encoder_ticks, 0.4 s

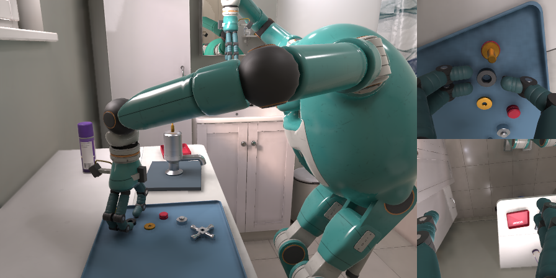R joints -59 105 124 124 -52 111 142, 275 -343 329, 0 0 -100, 0 100 0, 126, tips 0 -75 146, 12 74 147, -12 74 147. L joints 99 66 -85 80 -86 73 -75, 582 290 7, 0 -1 -100, -36 -93 1, 33, tips 0 26 129, 12 -24 131, -12 -24 131. Torso joints 400. Base. Camera 469 931 374, -8 -96 -28, -100 9 0
1373,3241,3460,3463,1451,3313,3667,126,0,-75,146,12,74,147,-12,74,147,3170,2794,1082,2963,1073,2874,1196,33,0,26,129,12,-24,131,-12,-24,131,400,0,0,2048

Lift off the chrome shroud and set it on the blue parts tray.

1373,3241,3460,3463,1451,3313,3667,126,0,-75,146,12,74,147,-12,74,147,3198,2813,1096,2978,1087,2911,1198,33,0,25,129,12,-24,131,-12,-24,131,400,0,0,2048
